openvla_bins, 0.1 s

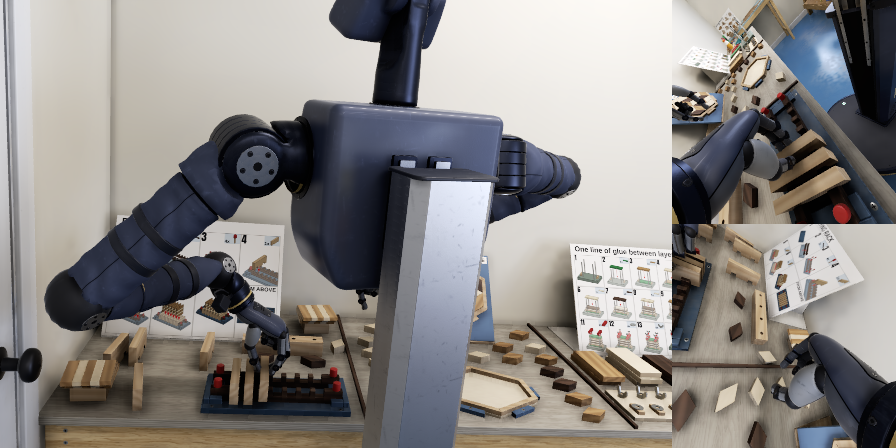R 88 194 1440, -8 97 22, -91 -16 38, 15, tips 15 26 124, 15 68 126, 6 43 74, -10 40 66, -21 39 59. L -141 287 1225, -9 96 26, -99 -6 -9, 12, tips 14 -32 124, 23 -59 125, 5 -58 126, -10 -43 56, -22 -41 51. Base. Camera 1491, 9 -97 -22

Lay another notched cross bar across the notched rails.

128 128 128 128 128 128 40 128 128 128 128 128 128 128 128 128 128 128 128 128 128 128 129 129 128 128 128 128 0 128 128 128 128 128 128 128 128 128 128 128 128 128 128 128 128 128 128
